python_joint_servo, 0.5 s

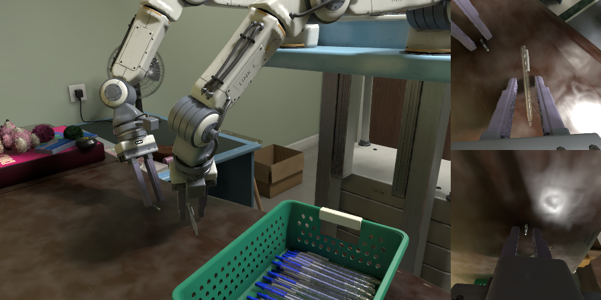R joints 11 75 73 39 44 48, 782 -171 21, 0 44 -90, -100 0 0, 20. L joints -16 82 55 32 55 55, 761 -62 22, -22 -39 -89, -86 50 0, 27. Torso joints 760. Camera 1161 473 387, -64 -69 -33, -73 69 -2
right.servo_j([0.185, 1.302, 1.281, 0.673, 0.772, 0.841])
right.gripper.move(0.020)
left.servo_j([-0.279, 1.427, 0.951, 0.556, 0.963, 0.953])
left.gripper.move(0.027)
torso.move(0.760)

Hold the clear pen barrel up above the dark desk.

right.servo_j([0.185, 1.331, 1.256, 0.675, 0.768, 0.839])
left.servo_j([-0.279, 1.458, 0.922, 0.556, 0.963, 0.953])
